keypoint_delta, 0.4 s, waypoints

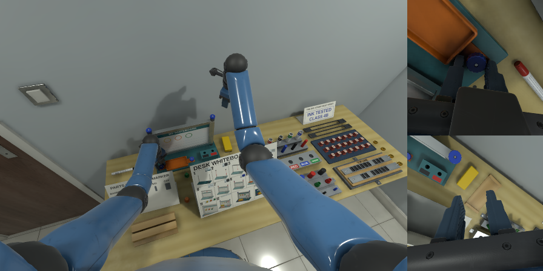R 106 523 612, 0 96 29, 48 -26 84, 33. L -247 880 480, 0 100 0, -64 0 -77, 33. Base. Head 0 52. Camera 918, 0 78 62, 100 0 0

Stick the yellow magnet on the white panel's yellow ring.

R500500500 L499500496527499488475500511 B500500500 E500500
